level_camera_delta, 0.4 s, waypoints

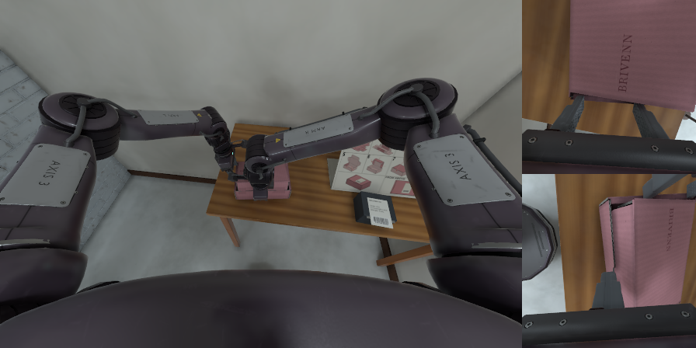R -2 592 335, 0 97 26, -2 -26 96, 0. L -118 622 453, 17 99 1, 1 0 -100, 70. Base. Head 0 55. Camera 711, 0 82 57, 100 0 0

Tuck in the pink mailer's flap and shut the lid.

R503461533490500500502 L499512496500501501500 B500500500 E499500
